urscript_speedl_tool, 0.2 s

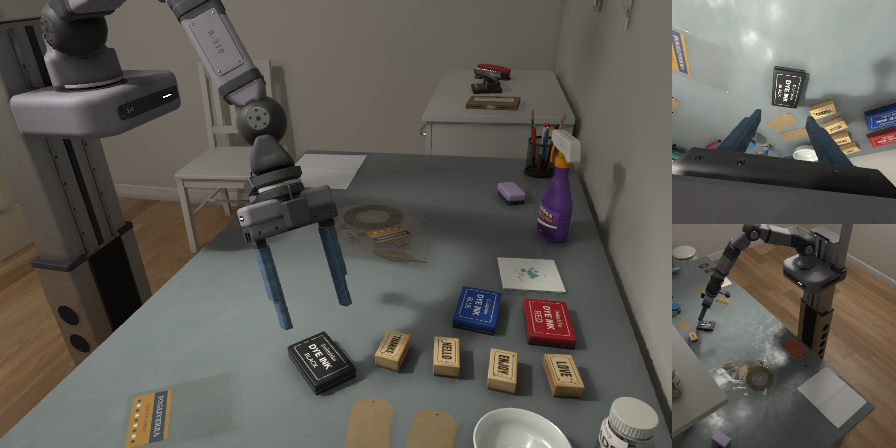R -56 417 545, 21 90 -38, 87 0 49, 83. Camera 530, -3 46 89, 100 6 0

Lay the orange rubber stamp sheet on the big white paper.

speedl(in_tool([-0.004, 0.174, 0.015, -0.26, 0.05, 0.27]), a=5)
rq_move(89)
